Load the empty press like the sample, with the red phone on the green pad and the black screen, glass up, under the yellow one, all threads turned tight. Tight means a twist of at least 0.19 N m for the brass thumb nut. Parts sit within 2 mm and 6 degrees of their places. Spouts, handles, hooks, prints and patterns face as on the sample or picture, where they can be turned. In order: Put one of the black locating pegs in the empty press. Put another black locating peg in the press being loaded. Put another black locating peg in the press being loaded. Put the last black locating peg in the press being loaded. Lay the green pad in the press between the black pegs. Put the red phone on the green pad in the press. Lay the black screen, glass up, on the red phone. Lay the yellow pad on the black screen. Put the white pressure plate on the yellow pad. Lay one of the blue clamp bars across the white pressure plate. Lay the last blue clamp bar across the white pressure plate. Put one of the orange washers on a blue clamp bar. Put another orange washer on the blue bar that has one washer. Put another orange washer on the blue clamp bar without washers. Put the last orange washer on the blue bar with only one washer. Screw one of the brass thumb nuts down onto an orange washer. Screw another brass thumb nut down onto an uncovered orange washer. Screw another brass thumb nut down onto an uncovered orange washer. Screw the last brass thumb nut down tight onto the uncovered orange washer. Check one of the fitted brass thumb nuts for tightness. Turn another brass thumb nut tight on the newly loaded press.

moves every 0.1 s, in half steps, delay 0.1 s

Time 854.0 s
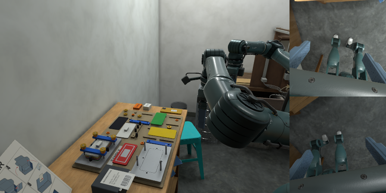C522 R603587474500600499556501583110e666544512 L552584402500600501555500584110e541542328

hold
L497492492
L495478477
L492458460
L488442446
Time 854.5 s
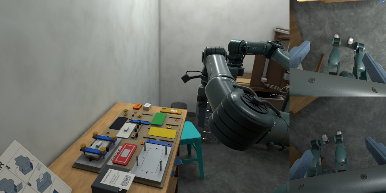C522 R603587474500600499556501583110e666544512 L552579397500600501555500583110e542542324

L484434437
L483430431e524488447
L483428428e533474447
L484426430e540466447
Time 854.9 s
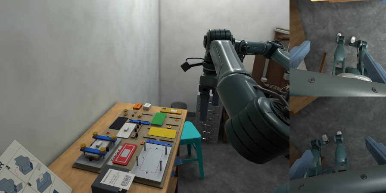C522 R603587474500600499556501583110e666544512 L548566384500600501555499583110e545541316

L486432436e541466456
L487440442e539468464
L489454455e536468471
L491468468e533470477
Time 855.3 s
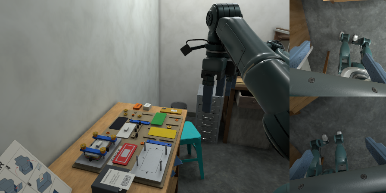C522 R603587474500600499556501583110e667544512 L546552371500600501555499583110e554534306

L496480482e523480488
L497492492
hold
hold
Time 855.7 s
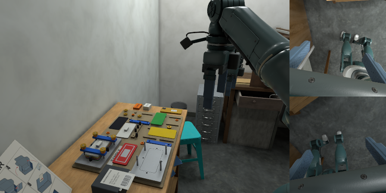C522 R603587474500600499556501583110e666544512 L545549367500600501555499583110e559530302

hold
R500494500e500494500 L501496502e500492500
R500482500e500480500 L501482502e500480500
R500466500e500466500 L500464500e500466500
R500452500e500458500 L500452500e499456503
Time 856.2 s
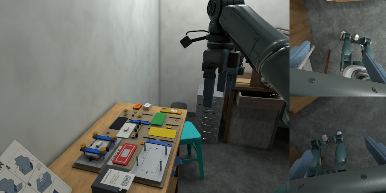C522 R603585474500600499556501583110e666542512 L545547368500600501555499583110e559528303

R500448500e499454498 L500448500e499452503
R500452500e500454500 L500452500e501454502
R500458500e500456500 L500458500e500456500
R500462500e500458500 L500462500e499458498
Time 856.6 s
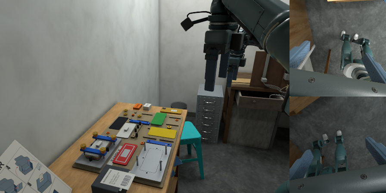C522 R603573474499600499556501583110e666530512 L545535368500600501555500583110e559515303

R500470500e501462502 L500470500e500464496
L500486500
hold
hold
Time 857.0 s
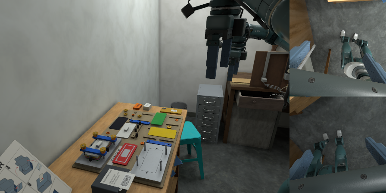C522 R603568474499600499556501583110e666525512 L545530368500600501555499583110e559511302

hold
hold
hold
B503498505
